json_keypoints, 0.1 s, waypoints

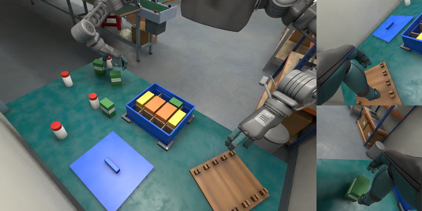R 389 -341 112, 1 0 -100, -67 75 -1, 70, tips 15 4 125, 24 89 125, 7 90 126, -10 40 66. L 535 296 178, 0 0 -100, -90 44 0, 70, tips 15 -4 124, 24 -89 126, 7 -89 126, -10 -40 66. Base. Camera 922 167 630, -61 -27 -74, -48 87 8
{"right": {"points": [388.4, -340.4, 231.8, 419.6, -374.3, 112.1, 359.3, -306.9, 111.5], "thumb": [15.4, 3.9, 124.8], "index": [23.6, 89.2, 125.4], "middle": [6.8, 89.5, 125.5], "ring": [-9.9, 39.9, 66.1]}, "left": {"points": [534.8, 295.6, 298.2, 495.1, 315.9, 178.1, 575.5, 276.4, 178.3], "thumb": [15.1, -4.3, 124.4], "index": [23.7, -88.7, 125.6], "middle": [6.8, -88.9, 125.9], "ring": [-9.8, -40.4, 66.1]}, "base": [0.0, 0.0, 0.000]}

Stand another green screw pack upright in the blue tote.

{"right": {"points": [388.4, -341.5, 217.8, 417.9, -373.5, 98.1, 360.9, -309.7, 97.6], "thumb": [15.4, 6.9, 124.8], "index": [23.6, 84.2, 125.4], "middle": [6.8, 84.5, 125.5], "ring": [-9.9, 39.9, 66.2]}, "left": {"points": [535.2, 295.9, 298.5, 495.5, 316.2, 178.5, 575.9, 276.8, 178.6], "thumb": [15.2, -4.4, 124.4], "index": [23.6, -88.9, 125.6], "middle": [6.8, -89.1, 125.9], "ring": [-9.8, -40.4, 66.2]}, "base": [0.4, -0.1, 0.001]}
